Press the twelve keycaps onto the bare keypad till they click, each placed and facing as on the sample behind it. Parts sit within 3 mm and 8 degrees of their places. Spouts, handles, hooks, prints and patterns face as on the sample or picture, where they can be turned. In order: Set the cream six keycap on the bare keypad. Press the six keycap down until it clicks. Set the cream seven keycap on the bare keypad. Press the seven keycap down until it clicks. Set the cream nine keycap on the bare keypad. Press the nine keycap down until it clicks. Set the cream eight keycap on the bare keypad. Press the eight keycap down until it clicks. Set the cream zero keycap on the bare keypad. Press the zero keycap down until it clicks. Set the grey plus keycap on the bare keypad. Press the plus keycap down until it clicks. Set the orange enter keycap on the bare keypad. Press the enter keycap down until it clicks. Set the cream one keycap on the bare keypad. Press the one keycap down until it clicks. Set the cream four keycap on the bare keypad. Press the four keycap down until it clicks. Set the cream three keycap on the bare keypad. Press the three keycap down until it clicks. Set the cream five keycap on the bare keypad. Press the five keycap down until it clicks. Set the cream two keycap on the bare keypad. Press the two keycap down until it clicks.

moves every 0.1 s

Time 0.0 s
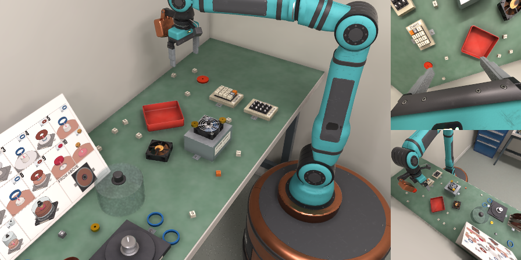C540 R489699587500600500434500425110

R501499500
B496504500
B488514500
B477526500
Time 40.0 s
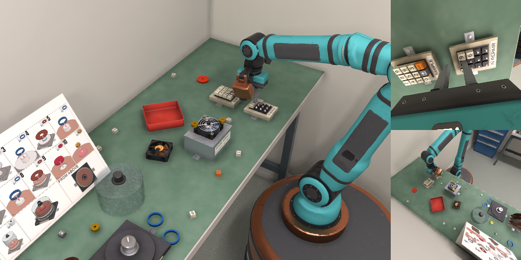C540 R552745587501600499584499446030

R500508500
R500495498
R499489492
R499485483501501502500
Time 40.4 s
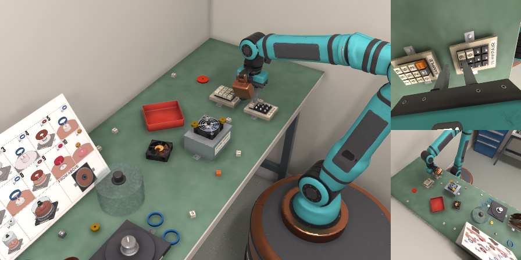C540 R552744586501600499584499446030

R497485467501503501500
R494486454501505501500
R492488442500507501500
R490489437500508501500
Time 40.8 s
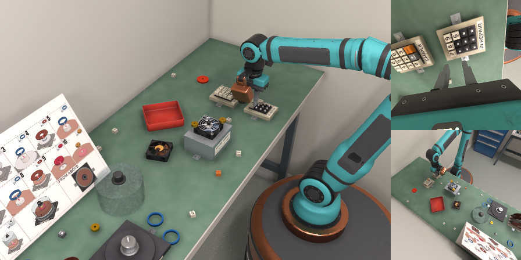C540 R550740573500600501582500442030

R489491436499509500500
R487491436499509500500
R486493437499509500500
R484494438499509501500
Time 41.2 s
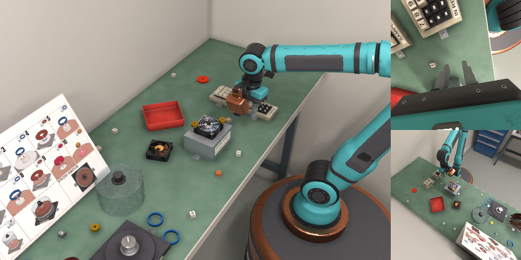C540 R546737551500600501575500434030

R483495438499509501500
R481495439499509501500
R479495438499509500500
R477496438499509500500
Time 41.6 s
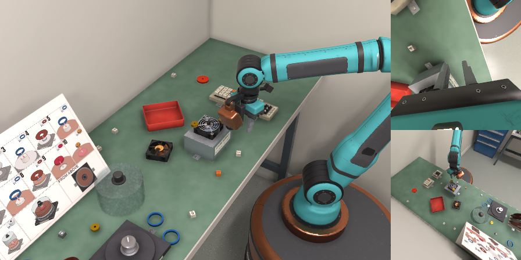C540 R540736530500600501567501426030

R475497437499510500500
R474498437499510500500
R472499437499510500500
R470500438499509500500
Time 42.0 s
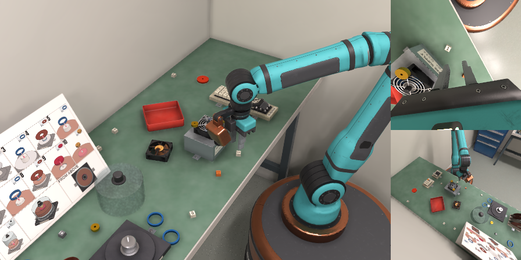C540 R532735508500600501558501419030

R469501439499509500500
R467502440499509500500
R466503441499510501500
R465505442499510501500
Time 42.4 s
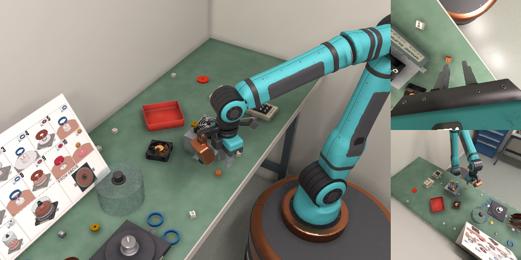C540 R521736487500600501549501413030

R464507443499510501500
R463509445499509500500
R462513446499509500500
R462516449499508500500
